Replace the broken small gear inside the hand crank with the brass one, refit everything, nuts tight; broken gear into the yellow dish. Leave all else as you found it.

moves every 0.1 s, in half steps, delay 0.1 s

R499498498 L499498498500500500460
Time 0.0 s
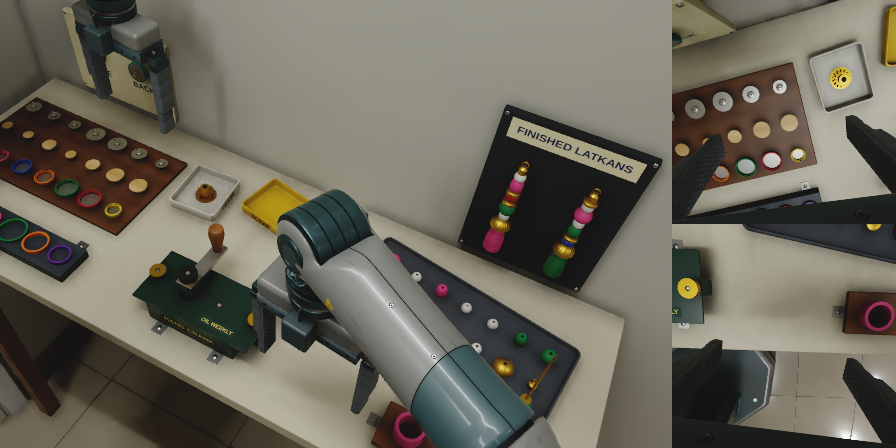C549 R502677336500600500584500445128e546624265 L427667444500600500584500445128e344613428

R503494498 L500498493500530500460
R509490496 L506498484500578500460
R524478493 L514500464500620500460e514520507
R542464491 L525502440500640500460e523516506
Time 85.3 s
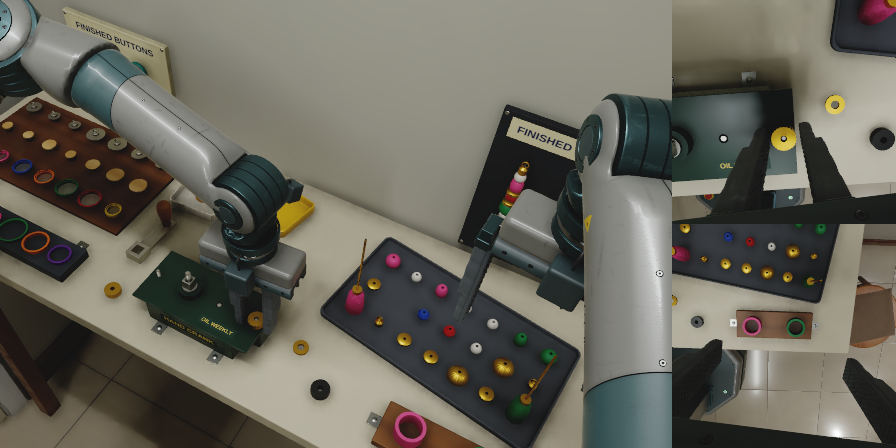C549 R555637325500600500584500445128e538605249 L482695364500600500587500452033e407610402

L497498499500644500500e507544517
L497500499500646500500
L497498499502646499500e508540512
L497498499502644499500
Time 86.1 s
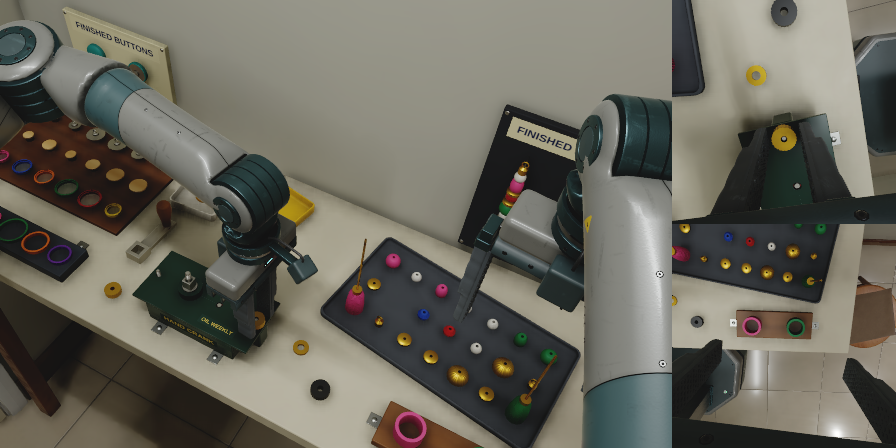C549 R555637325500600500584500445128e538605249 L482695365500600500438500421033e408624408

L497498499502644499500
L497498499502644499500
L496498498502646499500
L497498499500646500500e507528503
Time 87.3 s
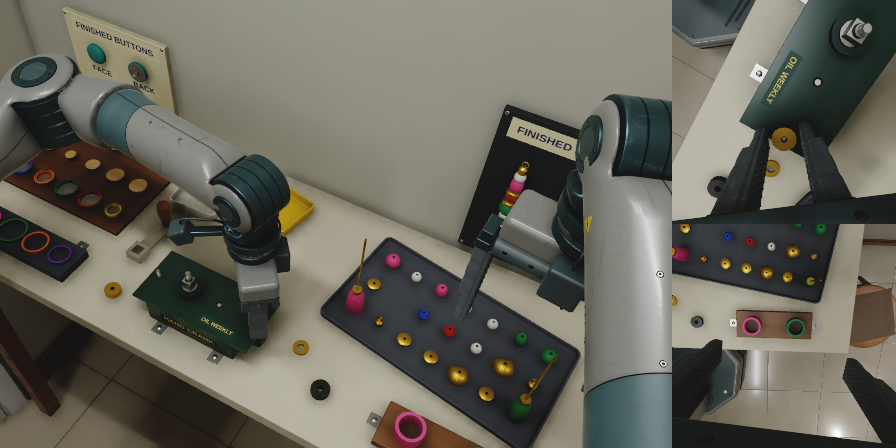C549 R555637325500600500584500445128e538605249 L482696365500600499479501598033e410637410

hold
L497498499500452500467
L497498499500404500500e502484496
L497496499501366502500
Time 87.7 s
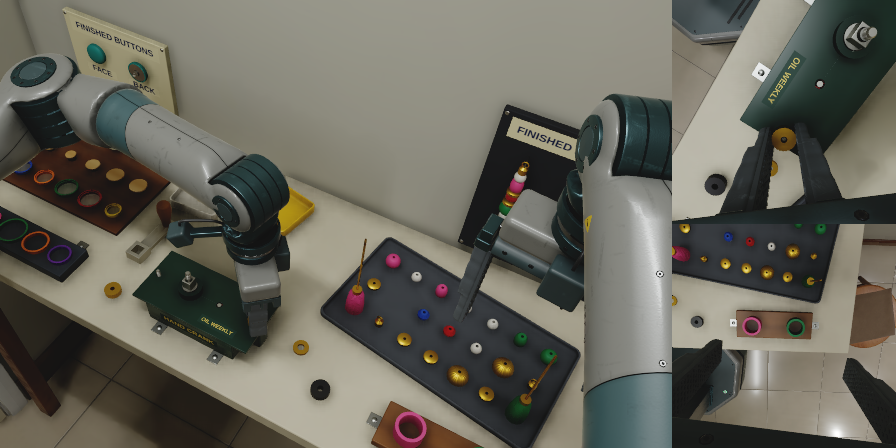C549 R555637325500600500584500445128e538605249 L482696364500600499467501594024e410637410

L497496499501356502500
L497496499501356502500e500474493
L497496499500356500500
L497496499500356500500
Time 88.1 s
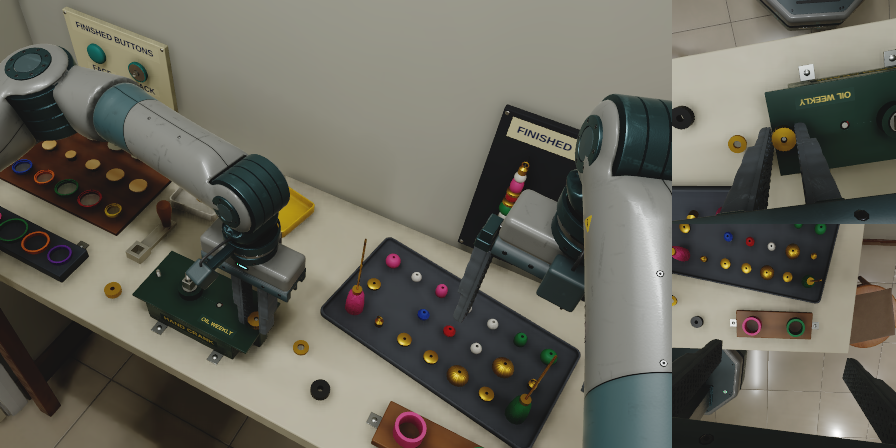C549 R555637325500600500584500445128e538605249 L482696364500600499407500538023e410633410

L497496499501354502500e499470491
L497496499501354502500
L497496499501354502500
L497496499500356500500e500470490
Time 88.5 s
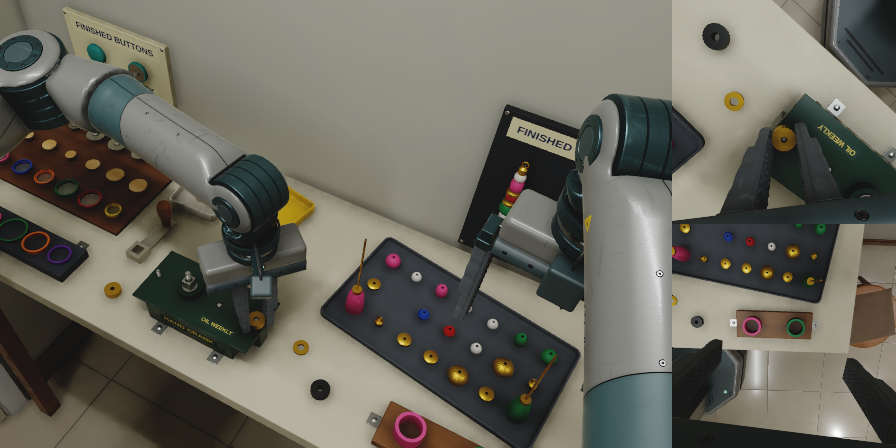C549 R555637325500600500584500445128e538605249 L482696364500600500411500454023e409628409

L497496499500356500500
L497496499500356500500e499466488
L497496499500354500500
L497496499500354500500e497464485
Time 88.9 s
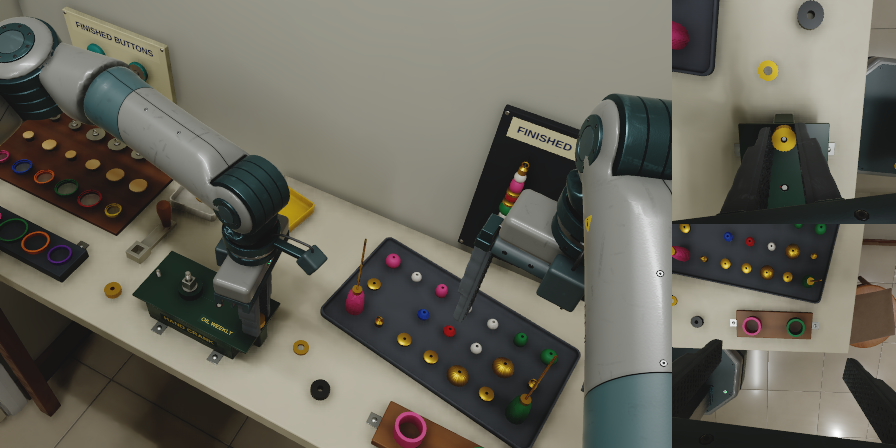C549 R555637325500600500584500445128e538605249 L482695364500600500478500403023e409622408

L497496499500354500500
L497496499500356500500e498460482
L497496499500356500500
L497496499499356498500e498458479
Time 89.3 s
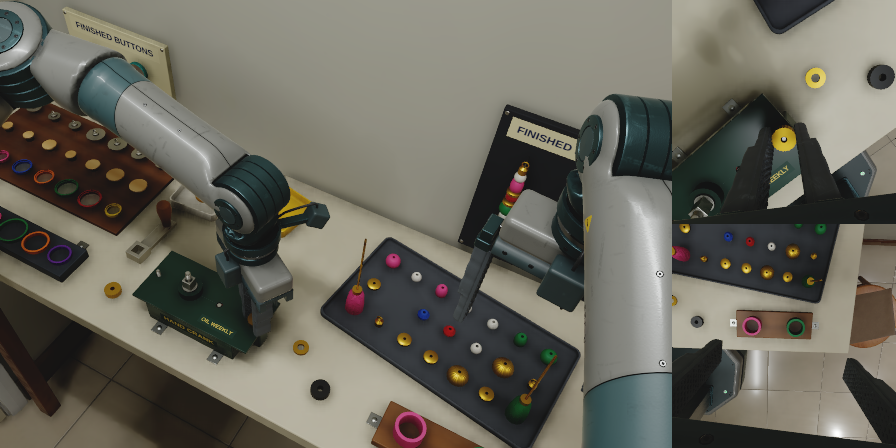C549 R555637325500600500584500445128e538605249 L482695365500600500560500420023e408616405

L497496499499354498500
L497496499499354498500e498454472
L497496499499354498500
L497496499500356500500e501452466
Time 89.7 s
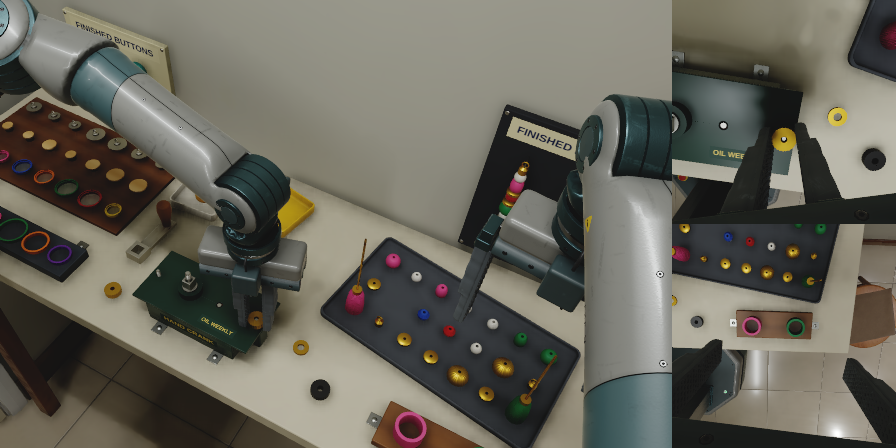C549 R555637325500600500584500445128e538605249 L482695365500600500600500494023e407608401

L497496499500364500500
L497496499500404500500
L497496499500450500500
hold
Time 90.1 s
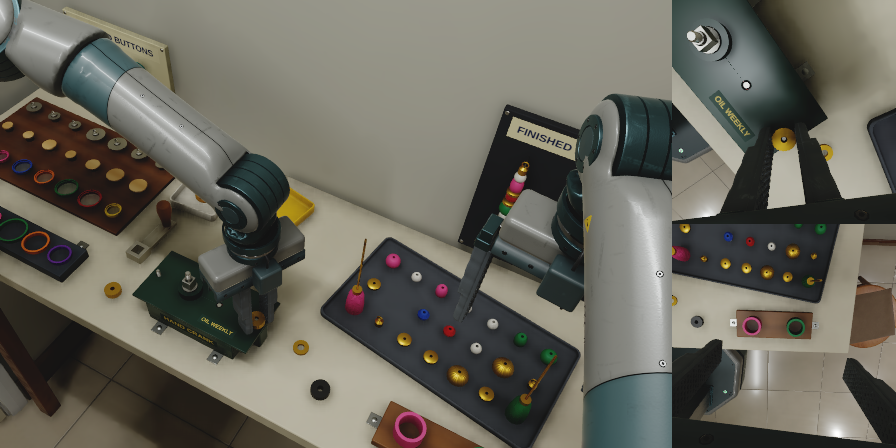C549 R555637325500600500584500445128e538605249 L482695364500600500581500559023e407600396

hold
hold
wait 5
L497496499500548500510
L497496499500596500509e504534524
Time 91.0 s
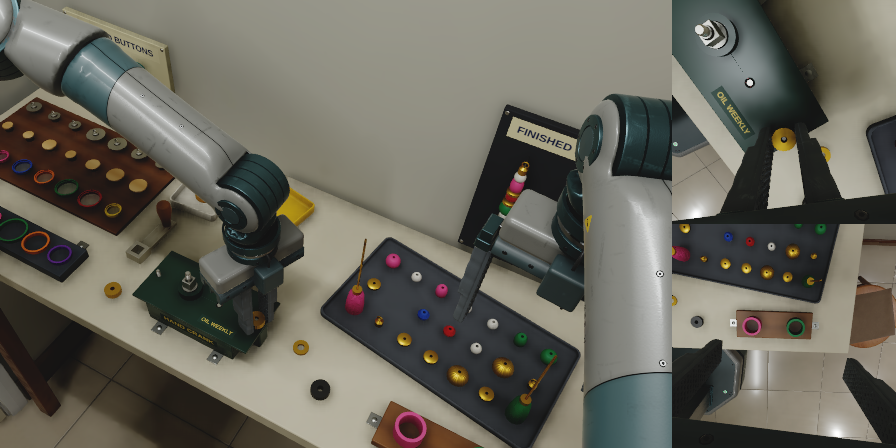C549 R555637325500600500584500445128e538605249 L482695364500600500577500563026e407599395

L497496499500634500500
L497498499500642500500
L497498499500644500500e505552528
L497500499500644500500
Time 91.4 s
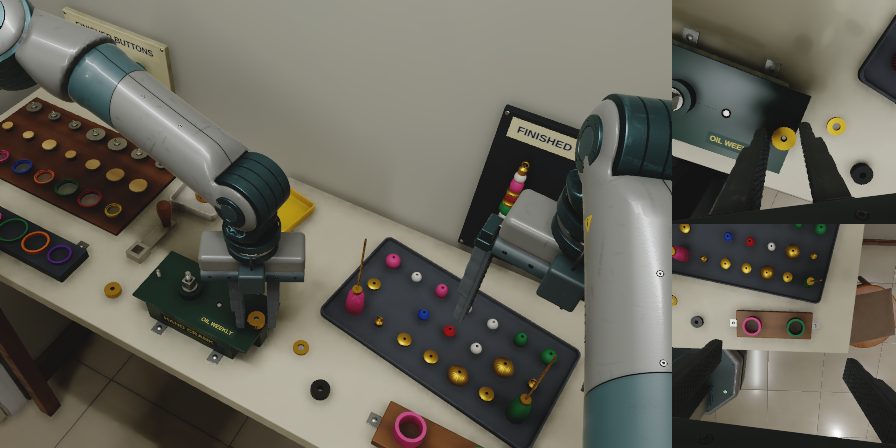C549 R555637325500600500584500445128e538605249 L482695364500600500600500493032e407606400

L497498499502644499500
L498498497500644500500e506546520
L497498499500646500500
L497498499500646500500e507542514
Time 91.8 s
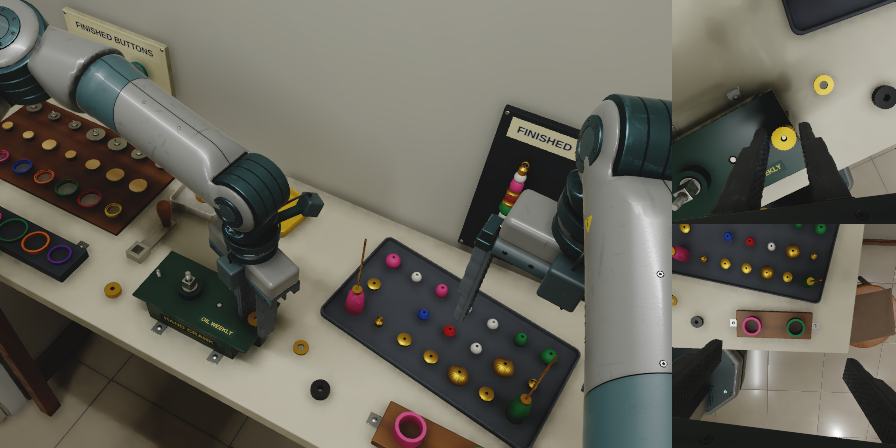C549 R555637325500600500584500445128e538605249 L482695364500600500560500420032e408614405

L497500499500646500500
L497500499500644500500e507538510
L497498499502644499500
L497498499502644499500
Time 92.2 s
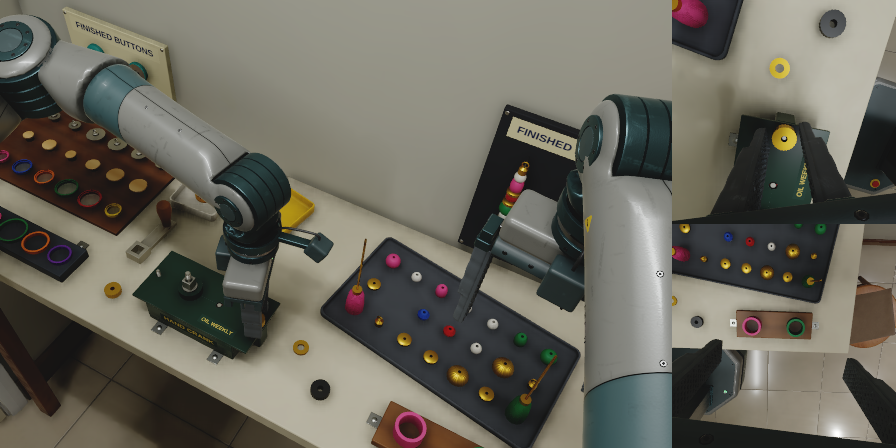C549 R555637325500600500584500445128e538605249 L482695365500600500477500403032e408621407

L497498499502646499500e507536507
L499500498500646500500
L497498499500646500500e505526504
L497498499500644500500
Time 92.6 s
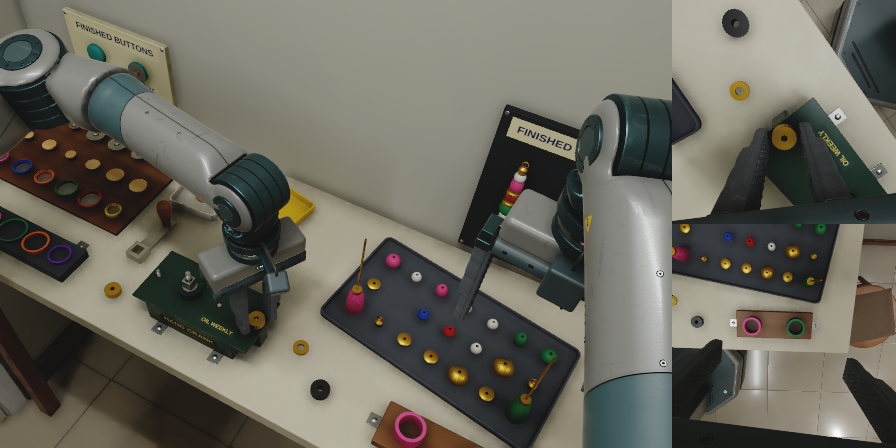C549 R555637325500600500584500445128e538605249 L482695364500600500411500455032e409627409

L497498499500644500500
L496498498500644500500e507528503
L497500499500644500500
L497498499499646498500
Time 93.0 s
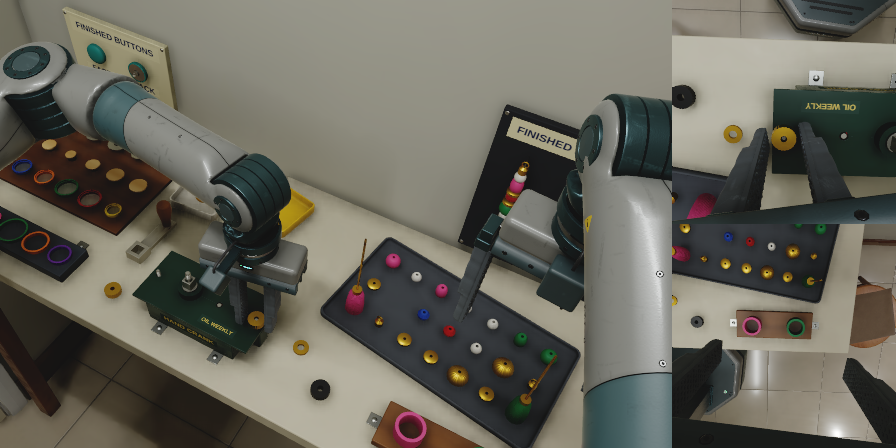C549 R555637325500600500584500445128e538605249 L482695364500600500408500538032e410632409

L497500499500646500500e506524501
L499498498499638498500
L497498499502596499500
L497498499500550500500
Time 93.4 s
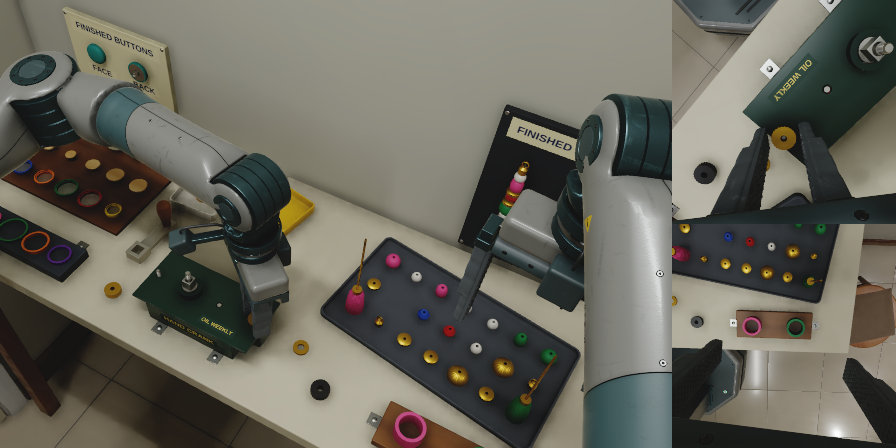C549 R555637325500600500584500445128e538605249 L482695365500600500468500595032e410635410

hold
hold
hold
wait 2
L496498498
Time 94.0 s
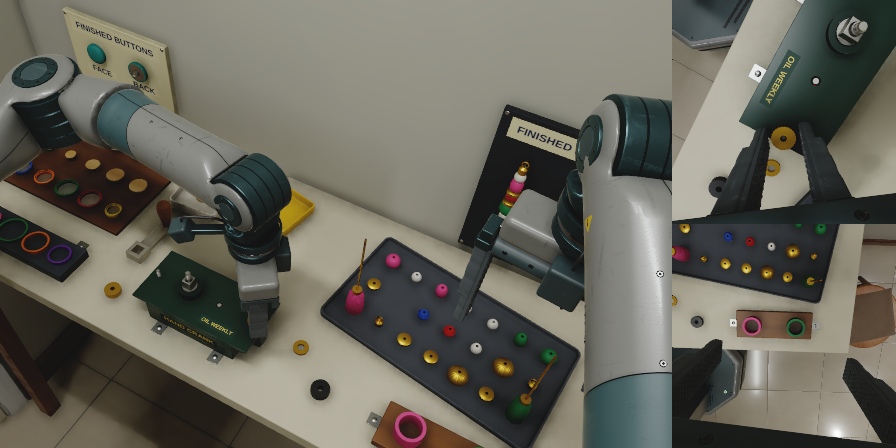C549 R555637325500600500584500445128e538605249 L482695365500600500480500598032e411637410

hold
hold
L497500499
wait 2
L497498499500452500468
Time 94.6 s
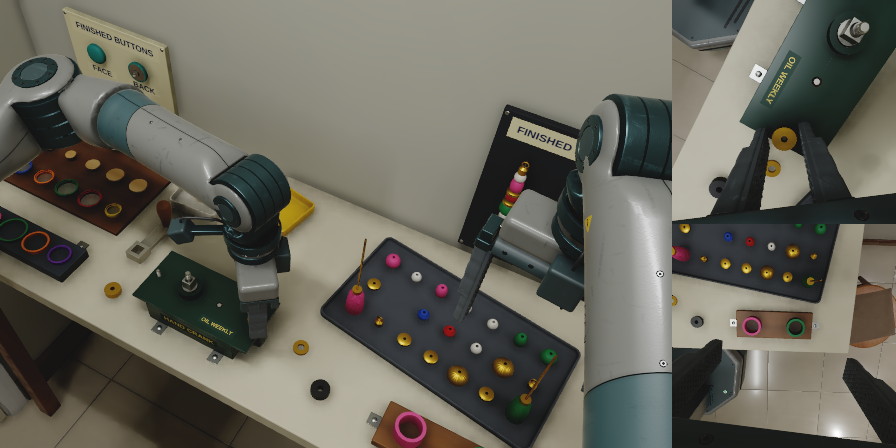C549 R555637325500600500584500445128e538605249 L482695364500600500480500598032e411637410

L497498499500404500500e499488498
L497496499502366499500
L497496499502358499500e498478497
L497496499500356500500e498478497
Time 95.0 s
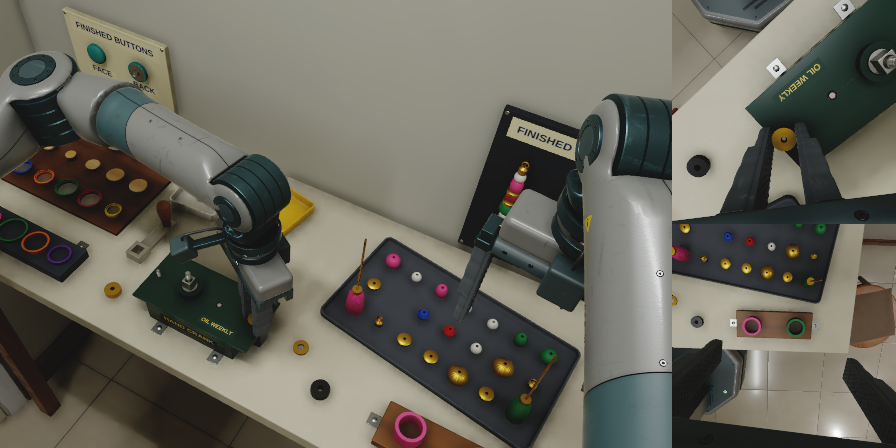C549 R555637325500600500584500445128e538605249 L482695364500600500440500580024e410635410

L497496499500354500500
L497496499500354500500e498472494
L497496499500354500500
L497496499500356500500
